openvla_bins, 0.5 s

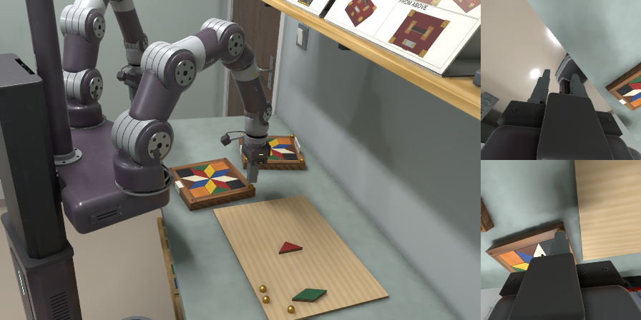R 36 56 1342, -6 88 48, 31 47 -83, 0. L -354 -193 1551, -5 87 48, 82 31 -48, 42. Base. Camera 756, 6 -88 -48

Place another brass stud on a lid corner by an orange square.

140 156 68 127 147 138 68 128 128 128 128 128 128 114 128 128 128
